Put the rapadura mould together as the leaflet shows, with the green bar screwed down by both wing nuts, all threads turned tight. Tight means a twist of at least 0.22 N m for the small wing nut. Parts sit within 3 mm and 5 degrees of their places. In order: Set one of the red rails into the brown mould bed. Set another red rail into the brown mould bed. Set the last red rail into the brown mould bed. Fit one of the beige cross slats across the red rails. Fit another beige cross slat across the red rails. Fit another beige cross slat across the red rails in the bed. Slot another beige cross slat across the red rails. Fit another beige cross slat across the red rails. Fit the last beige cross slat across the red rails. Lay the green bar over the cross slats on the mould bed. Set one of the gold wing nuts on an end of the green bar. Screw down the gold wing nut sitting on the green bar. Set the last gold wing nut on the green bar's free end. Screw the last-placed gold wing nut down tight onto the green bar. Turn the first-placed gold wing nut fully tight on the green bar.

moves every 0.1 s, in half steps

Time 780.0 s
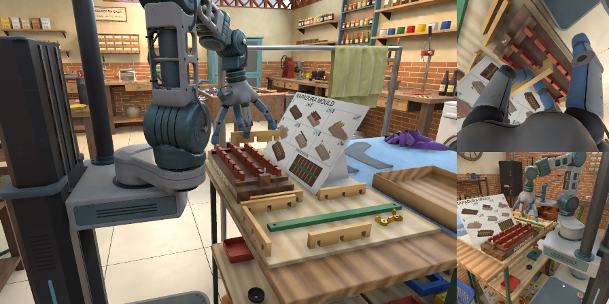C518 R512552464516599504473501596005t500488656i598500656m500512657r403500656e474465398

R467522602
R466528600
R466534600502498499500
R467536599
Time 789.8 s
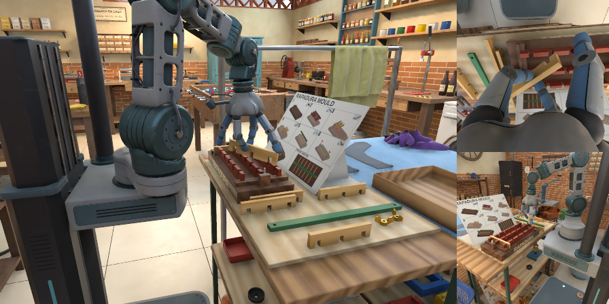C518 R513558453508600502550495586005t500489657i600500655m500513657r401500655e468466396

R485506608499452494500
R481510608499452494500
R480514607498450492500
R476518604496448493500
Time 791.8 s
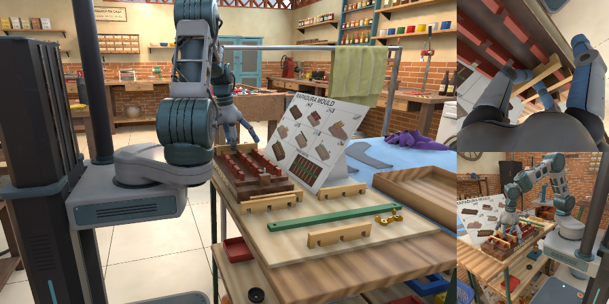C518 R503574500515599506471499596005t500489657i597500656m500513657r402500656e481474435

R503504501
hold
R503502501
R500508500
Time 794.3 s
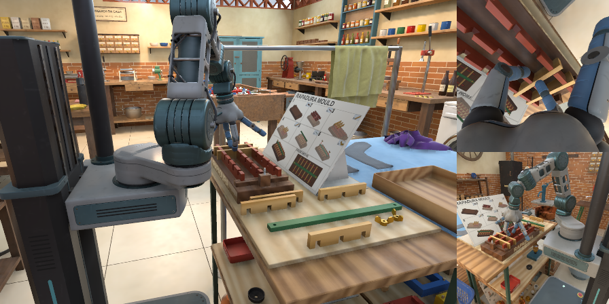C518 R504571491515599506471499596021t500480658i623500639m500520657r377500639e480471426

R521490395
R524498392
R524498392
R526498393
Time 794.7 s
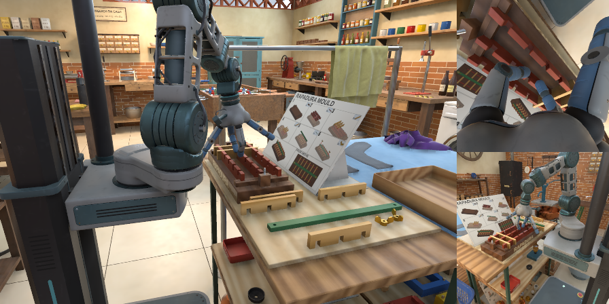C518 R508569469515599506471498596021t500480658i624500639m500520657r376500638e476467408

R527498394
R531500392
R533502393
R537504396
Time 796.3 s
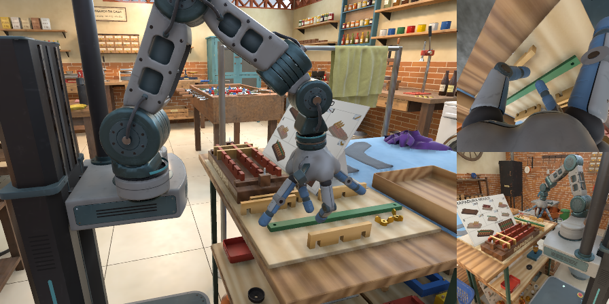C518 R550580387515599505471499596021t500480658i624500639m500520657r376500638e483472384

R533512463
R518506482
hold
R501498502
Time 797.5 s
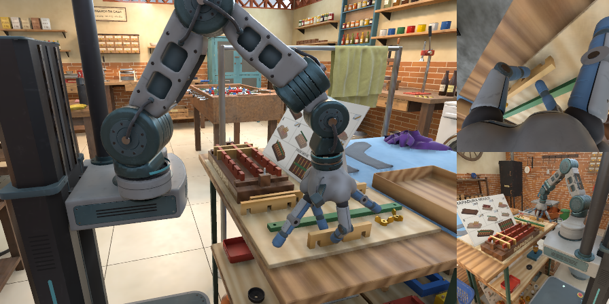C518 R555588383515599505471500596021t500480658i624500639m500520657r376500638e491476383

hold
R500500500
Rt500505500m500495500
hold
Rt500505500m500495500
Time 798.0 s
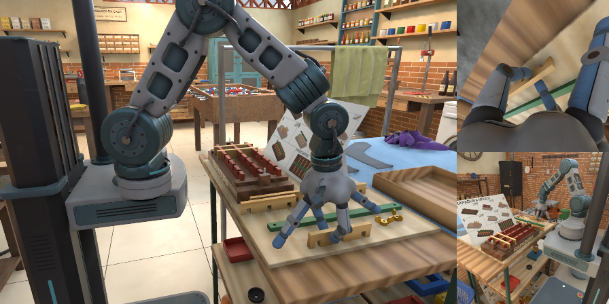C518 R555588383515599504471500596015t500483658i624500639m500517658r376500638e491476383

Rt500505500m500495500
Rt500505500m500495500
Rt500501500m500497500
Rt500505496i499500501m500491495r501500501
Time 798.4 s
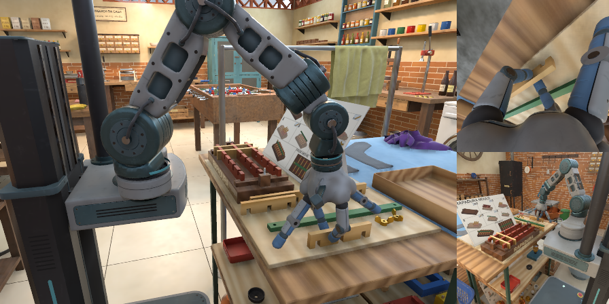C518 R555588383515599504471500596008t500487658i624500639m500514659r376500638e491476383

Rt500511493i495500505m500483489r504500504
R500496500t500515491i493500506m500478485r507500506
R500478500i493500506m500479487r507500506
R499456503i493500505r507500505
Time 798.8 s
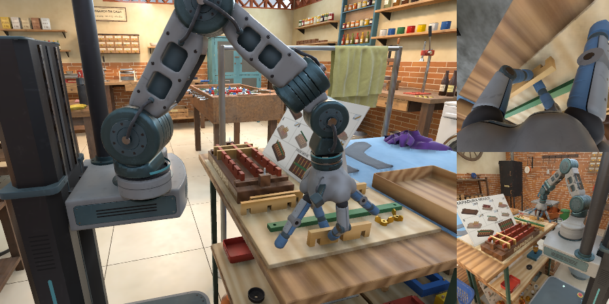C518 R555586383515599504471500596005t500488657i618500644m500512657r382500643e490475383

R491432518i493500505r507500505
R481420539i493500505r507500505
R468432565i493500505r507500505
R458452584i493500505r507500505
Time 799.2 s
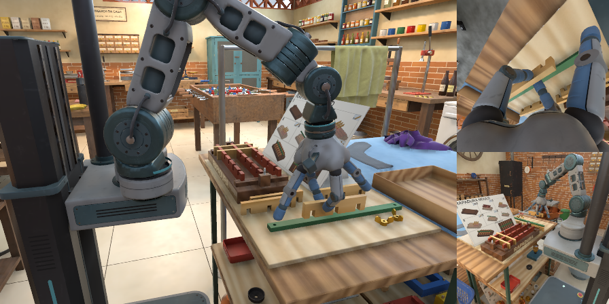C518 R552572390516599504472500596005t500488657i609500650m500512657r390500649e480469386

R452466596i496500502r506500504
R451470599i499500500r503500502
R450474600i503500498r501500500
R450478601i502500499r499500499
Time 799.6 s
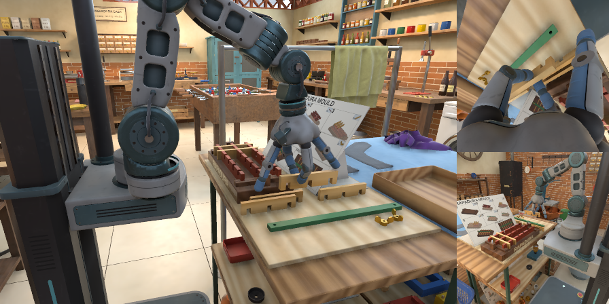C518 R542565411516599504472501596005t500488657i606500652m500512657r395500653e470466390

R450482601502500499500i498500501r501500500
R450486601i499500501r503500502
R448490600
R449494602i499500500r503500502
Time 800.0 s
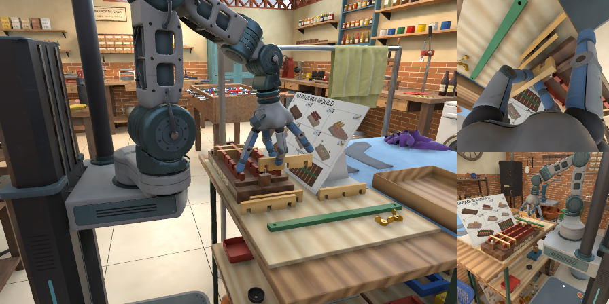C518 R531562433517598505472500596005t500488657i607500652m500512657r397500654e468465392

R450498601i502500499r501500500
R450502601i501500499r499500499e520502535
R449506602i499500501r500500499
R447510599i499500500m500479487r502500501
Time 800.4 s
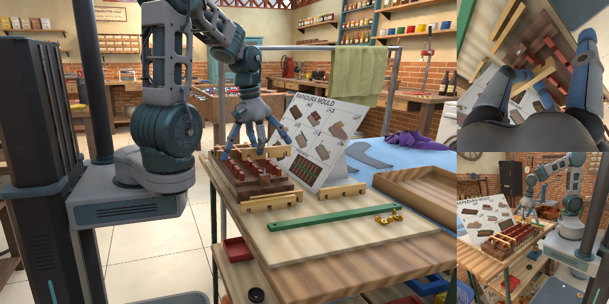C518 R520562454517598504472501596005t500488657i607500652m500512657r398500654e473466399

R450514601502500499500i499500501r504500502
R451516599i502500499r504500502
R450516597i503500498
R456516590
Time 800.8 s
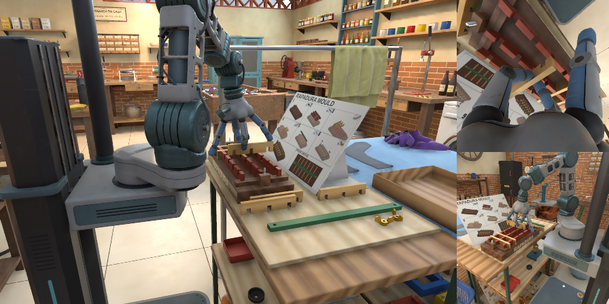C518 R510565476517598504473500596005t500488657i607500651m500512657r402500656e478467413

R464512570
R476508546
R489504523
hold
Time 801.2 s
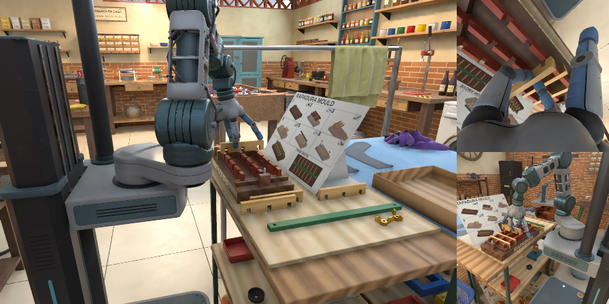C518 R505568487517598505472500596005t500488657i609500650m500512657r402500656e480469423

hold
hold
hold
R499510498501500497500
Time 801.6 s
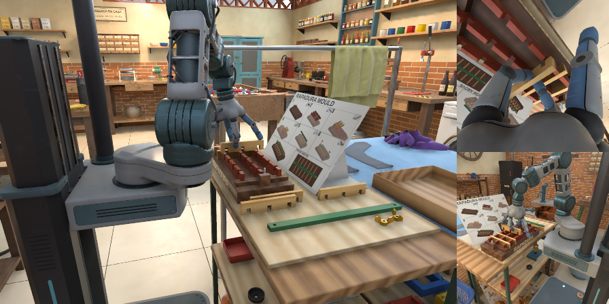C518 R505567487517598505472500596005t500488657i609500650m500512657r402500656e480469422

R499520498
R500526500
R500526500
R500522500
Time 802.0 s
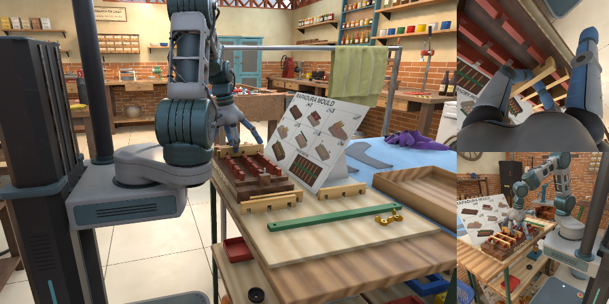C518 R505572487518598505472500596005t500488657i609500650m500512657r402500656e480469425

R500514500
R499508498
R497504499
R497502499
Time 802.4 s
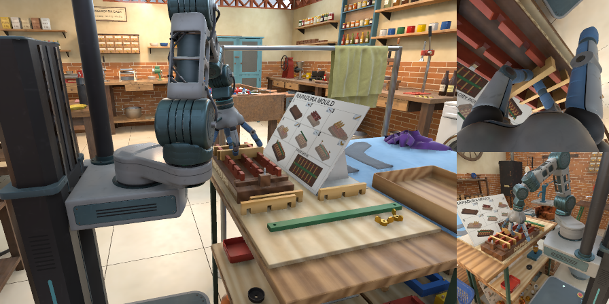C518 R505575487518598505472500596005t500488657i609500650m500512657r402500656e480470426

R497502499
R500506500
R500512500
R500516500
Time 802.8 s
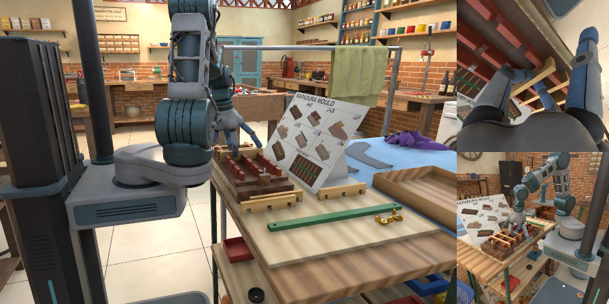C518 R504576487518598505472500596005t500488657i609500650m500512657r402500656e480470426

R500514500
R500510500
R500506500
hold
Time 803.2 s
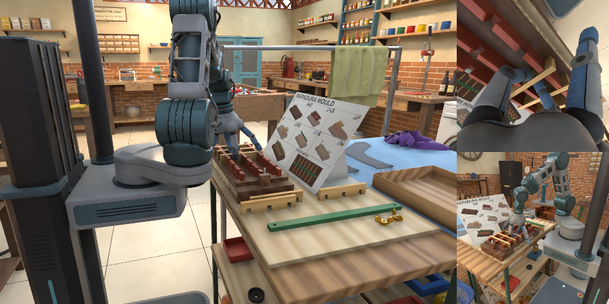C518 R504579487518598505472500596005t500488657i609500650m500512657r402500656e480471428

hold
R500500500
hold
Rt500510495m500484491
Rt500503498m500494497
Rt500499500m500501500
Rt500497500m500503500
Rt500495500m500505500
Rt500494500i507500495m500506500r487500493
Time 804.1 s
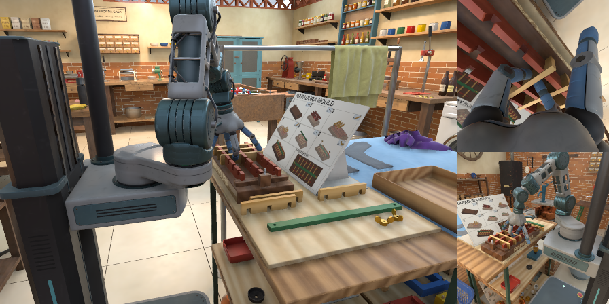C518 R504579487518598505472500596012t500484657i609500650m500515657r402500656e480471428

Ri511500492r485500491
Rr482500488
R500498500i509500493r486500490
R496482497r489500492
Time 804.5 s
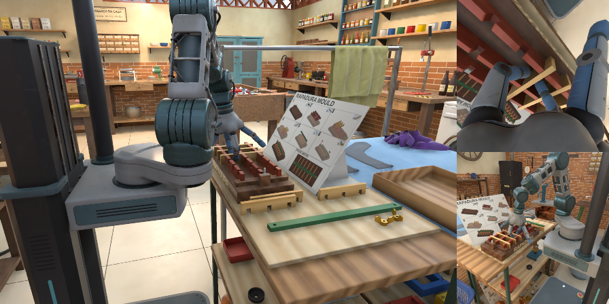C518 R504578487518598505472500596021t500480657i620500642m500520657r383500644e480471428

R494464492500504500500i504500496r493500494e489494470
R492452466502518504500
R495450437504532507500r498500498
R500460415505544509500i501500499
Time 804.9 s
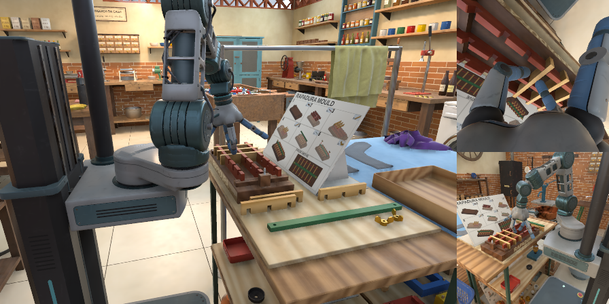C518 R503569480517598505484498599021t500480657i623500639m500520657r377500639e477468417

R499474402505552509500t500493500m500507500
R500486394505556511500t500481500m500519500
R501494392504558512500t500477500m500523500
R501502392503558510500
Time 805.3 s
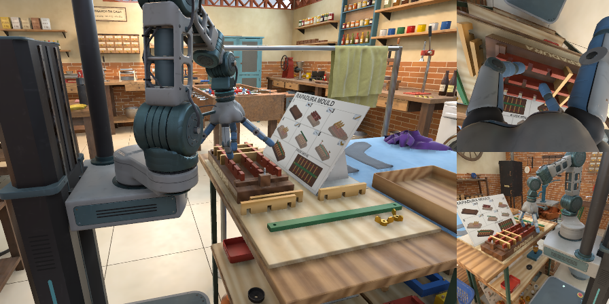C518 R503566458511599504524494597054t500463657i624500638m500535657r376500638e470466398

R500508394503556510500t500493500
R500516394501556511500
R501522396501556511500
R500528399500554509500
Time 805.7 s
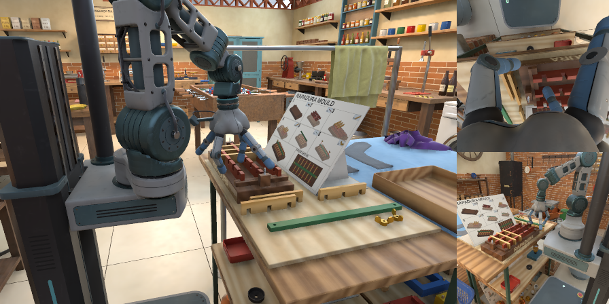C518 R502569436506600502562495578070t500456657i624500638m500544657r376500638e460466387

R499534402497552508500e462498497
R502542411497548508500e475500513
R500548428498540505500e493504517
R500548455499524503500e510506515
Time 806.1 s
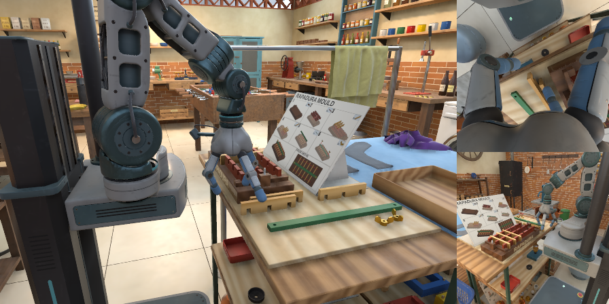C518 R502577417500600501585499552070t500456657i624500638m500544657r376500638e455466388

R502540481498510501500e519506515
R500522496
R500506500
hold
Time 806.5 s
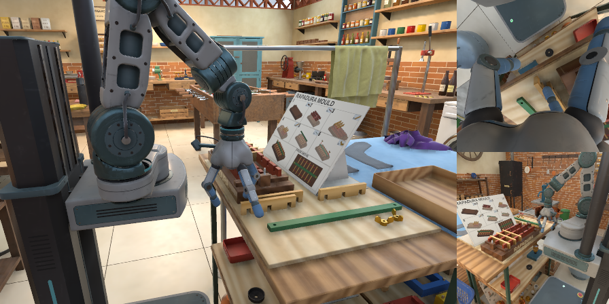C518 R502583415500600500588500548070t500456657i624500638m500544657r376500638e458467390

hold
R504514503
R507524505
R517520512
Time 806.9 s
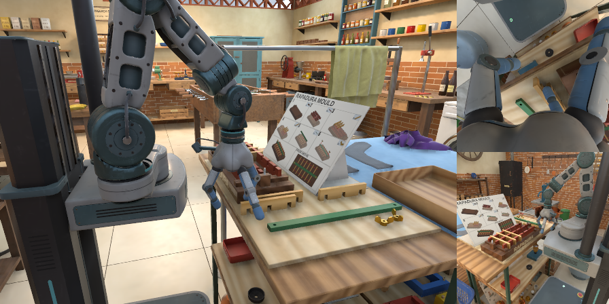C518 R503586415500600500588500548070t500456657i624500638m500544657r376500638e460467391

R527506518
R533500521
R534500523
R533500521
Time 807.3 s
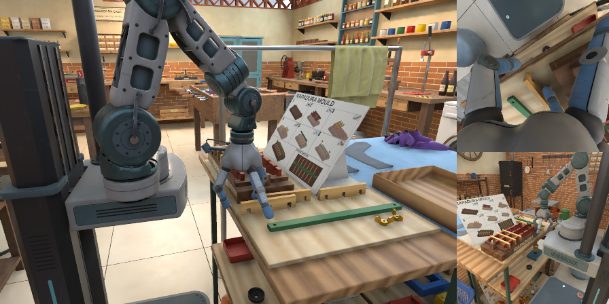C518 R509586419500600500588500548070t500456657i624500638m500544657r376500638e467468394

R529500517
R516498510
R503494501
R497484499
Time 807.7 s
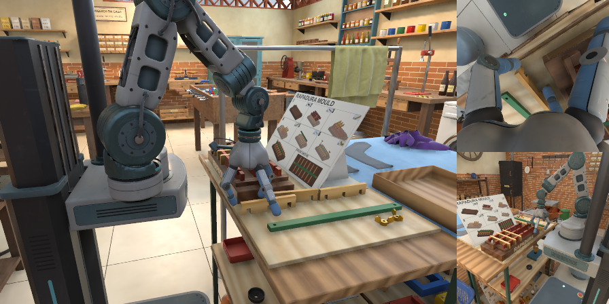C518 R513586421500600500588500548070t500456657i624500638m500544657r376500638e470469395

R497476499
R500480500
hold
hold
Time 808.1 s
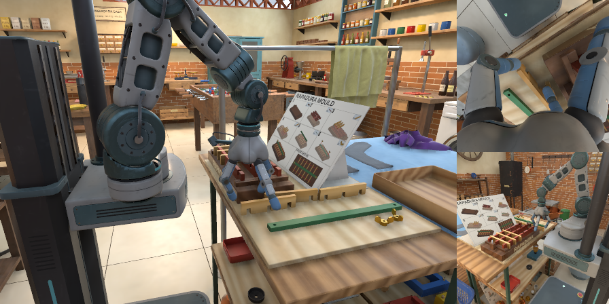C518 R513582421500600500588500548070t500456657i624500638m500544657r376500638e467468394

hold
R500486500500494500500t500511500m500489500
R502474499502488499500
R505482497501472497500t500511500m500488500
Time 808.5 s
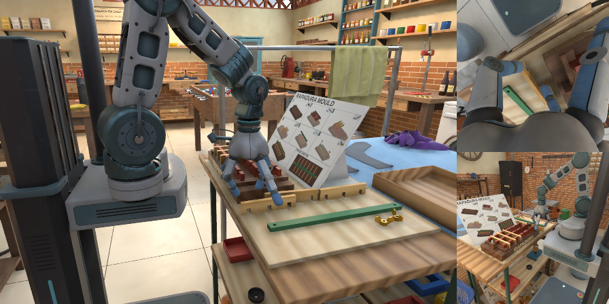C518 R513579421501600501584499554051t500465657i624500638m500535657r376500638e466467393

R507496496500456496500t500511500m500488500
R509504495499448494500t500511500m500488500
R508504494501444493500t500506500m500495500
R508504494501442493500t500504498i499500501m500493497r501500500
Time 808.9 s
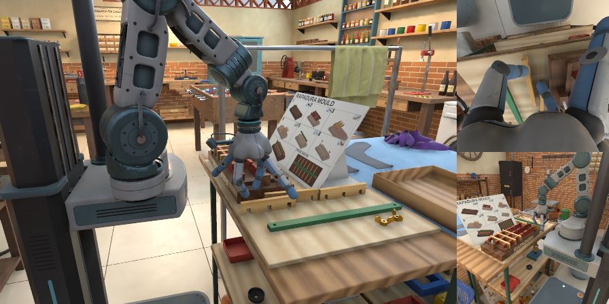C518 R515580420505600502557496582029t500476657i624500638m500524657r376500638e465467392

R508504494498444492500t500504500i500500499m500496500r500500499
R509504495497444490500t500504499i499500501m500493498r501500501
R507504496496444493500t500508496i495500504m500487494r503500503
R508502494496444493500t500501500i501500500m500499500r499500500
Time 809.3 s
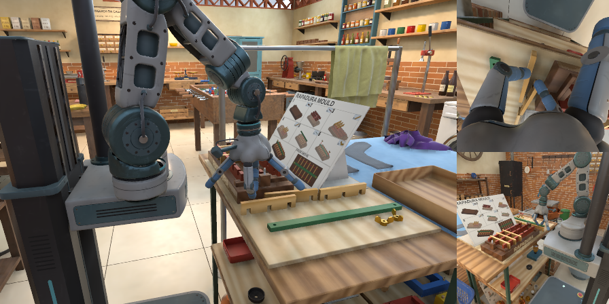C518 R517580419509600503518496598012t500483654i621500640m500514653r378500640e464467391

R510502493495444491500t500504499i497500502m500495498r503500502
R508504494495446491500t500496502i502500498m500504503r498500498
R507504496495452491500t500503499i497500502m500494498r503500502e492504502
R505502497496464496500t500498501i502500498m500502501r498500498e490506503
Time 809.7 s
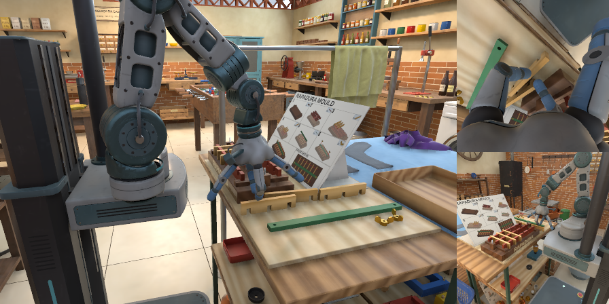C518 R519581418514599504480499598011t500483655i621500641m500513654r379500640e463467391

R501500497498476496500t500504499i497500503m500495498r503500503
R502500499499488498500t500497502i503500498m500507503r497500498
R502500499499496498500i503500498
R500500500
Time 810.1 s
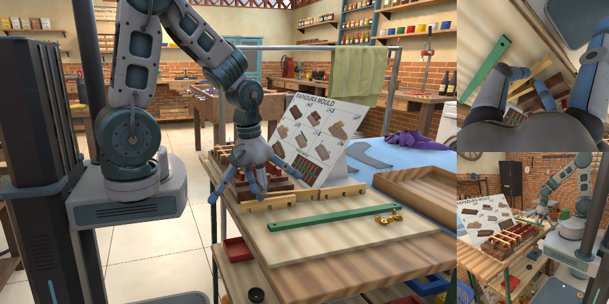C518 R519581418515599504472500596018t500481657i623500639m500518656r377500639e463467391

hold
R500502500m500501501
R503514501
R505528502
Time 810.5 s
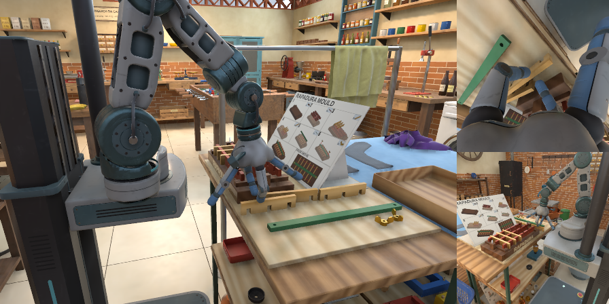C518 R519583418515599504472500596021t500480657i624500638m500520657r376500638e464467391

R505534502
R503528501
R500516500
hold
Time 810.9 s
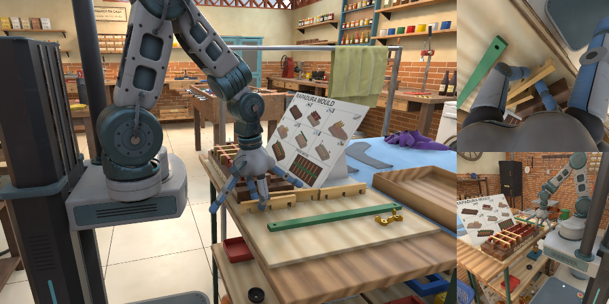C518 R520588418515599504472500596021t500480657i624500638m500520658r376500638e469469394

R500500500
Rt500504500m500495500
hold
Rt500504500m500495500
Rt500504500m500495500
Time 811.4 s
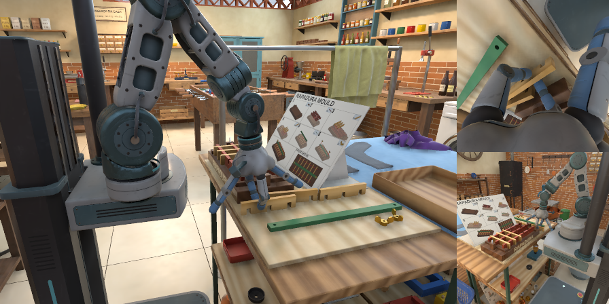C518 R520588418515599504472500596012t500484657i624500638m500515658r376500638e469469394

Rt500504500m500495500
Rt500505500m500497500
Rt500503498m500494496
Rt500508495i497500503m500485491r503500503
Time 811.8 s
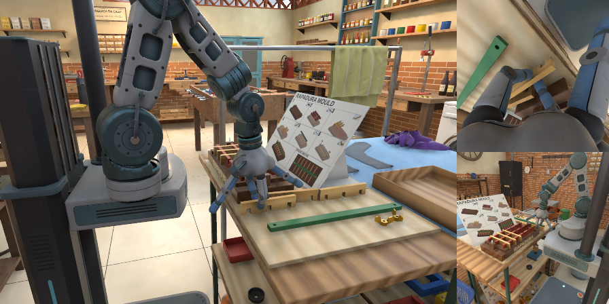C518 R520588418515599504472500596008t500487658i624500638m500514658r376500638e468469394

Rt500512492i494500506m500477486r506500506
Rt500513492i493500506m500478486r507500506
R500496500i492500506r508500506
R500478500i493500506r507500506
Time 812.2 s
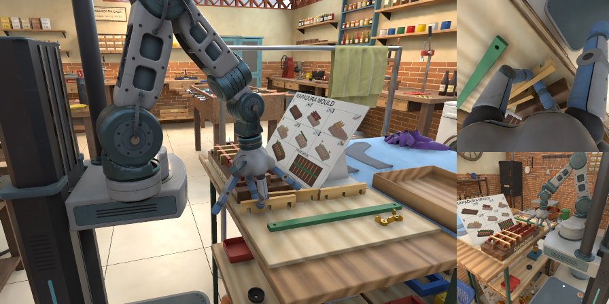C518 R520588418515599504472500596005t500488656i616500645m500512657r384500645e468469394

R501456502i493500505r507500505
R499430507i493500505r507500505
R497410517
R492404538i496500503r504500502
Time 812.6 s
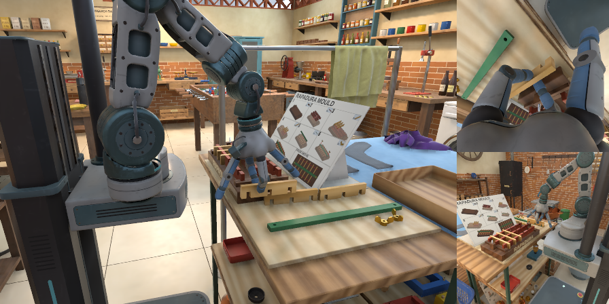C518 R520574419516599504472500596005t500488656i608500651m500512657r392500651e459466389

R488412560
R483432582500500500500i499500500r502500501
R479452596i502500498r505500503e516500514
R477472606500500500500
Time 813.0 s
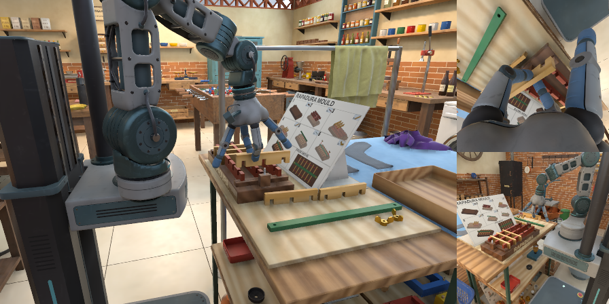C518 R516559435516599504472500596005t500488656i607500652m500512657r395500652e458465388

R476490608i501500499
R479510609502500499500i495500503e560500548
R477526606i493500504e562502560
R478536599501500497500e556504570
